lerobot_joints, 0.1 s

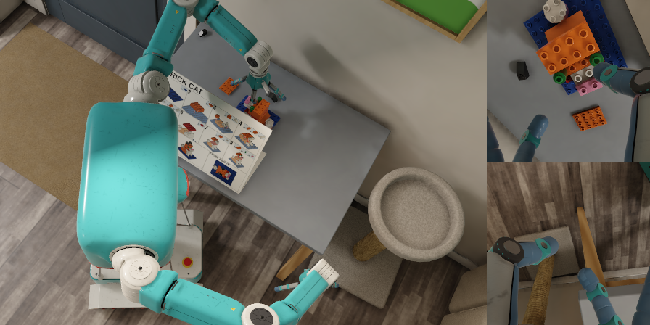R joints 91 47 -105 77 105 -62 -51, 547 -253 87, 0 -1 -100, -5 100 -1, 29, tips 0 -21 123, 96 0 109, 0 21 123, -96 0 108. L joints 60 93 -65 117 -89 69 -73, 409 413 163, 12 -5 -99, -37 -93 0, 60, tips 0 36 123, 95 0 109, 0 -37 123, -95 0 110. Torso joints 391. Base. Camera 155 -514 1732, 11 38 -92, 99 -3 11
{"right_j1.pos": 90.7, "right_j2.pos": 47.4, "right_j3.pos": -104.9, "right_j4.pos": 76.6, "right_j5.pos": 105.0, "right_j6.pos": -62.4, "right_j7.pos": -50.5, "right_grip.pos": 23, "right_thumb_x.pos": 0.0, "right_thumb_y.pos": -21.4, "right_thumb_z.pos": 123.4, "right_index_x.pos": 96.1, "right_index_y.pos": 0.0, "right_index_z.pos": 108.7, "right_middle_x.pos": 0.0, "right_middle_y.pos": 21.4, "right_middle_z.pos": 123.3, "right_ring_x.pos": -96.2, "right_ring_y.pos": 0.0, "right_ring_z.pos": 108.2, "left_j1.pos": 59.6, "left_j2.pos": 93.1, "left_j3.pos": -64.9, "left_j4.pos": 116.7, "left_j5.pos": -88.6, "left_j6.pos": 68.9, "left_j7.pos": -73.1, "left_grip.pos": 47, "left_thumb_x.pos": 0.0, "left_thumb_y.pos": 36.1, "left_thumb_z.pos": 123.2, "left_index_x.pos": 94.8, "left_index_y.pos": 0.0, "left_index_z.pos": 109.4, "left_middle_x.pos": 0.0, "left_middle_y.pos": -37.2, "left_middle_z.pos": 123.2, "left_ring_x.pos": -95.2, "left_ring_y.pos": 0.0, "left_ring_z.pos": 109.5, "t1.pos": 390.6, "forward.pos": 0.0, "left.pos": 0.0, "turn_left.pos": 0.0}

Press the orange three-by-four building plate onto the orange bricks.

{"right_j1.pos": 90.6, "right_j2.pos": 47.4, "right_j3.pos": -104.9, "right_j4.pos": 76.6, "right_j5.pos": 105.0, "right_j6.pos": -62.3, "right_j7.pos": -50.5, "right_grip.pos": 24, "right_thumb_x.pos": 0.0, "right_thumb_y.pos": -21.2, "right_thumb_z.pos": 123.4, "right_index_x.pos": 96.1, "right_index_y.pos": 0.0, "right_index_z.pos": 108.7, "right_middle_x.pos": 0.0, "right_middle_y.pos": 21.7, "right_middle_z.pos": 123.3, "right_ring_x.pos": -96.0, "right_ring_y.pos": 0.0, "right_ring_z.pos": 108.5, "left_j1.pos": 56.1, "left_j2.pos": 97.5, "left_j3.pos": -65.8, "left_j4.pos": 117.8, "left_j5.pos": -89.2, "left_j6.pos": 67.2, "left_j7.pos": -57.2, "left_grip.pos": 32, "left_thumb_x.pos": 0.0, "left_thumb_y.pos": 24.4, "left_thumb_z.pos": 123.2, "left_index_x.pos": 96.4, "left_index_y.pos": 0.0, "left_index_z.pos": 107.9, "left_middle_x.pos": 0.0, "left_middle_y.pos": -25.4, "left_middle_z.pos": 123.2, "left_ring_x.pos": -96.0, "left_ring_y.pos": 0.0, "left_ring_z.pos": 108.9, "t1.pos": 390.5, "forward.pos": 0.1, "left.pos": 0.0, "turn_left.pos": 0.0}
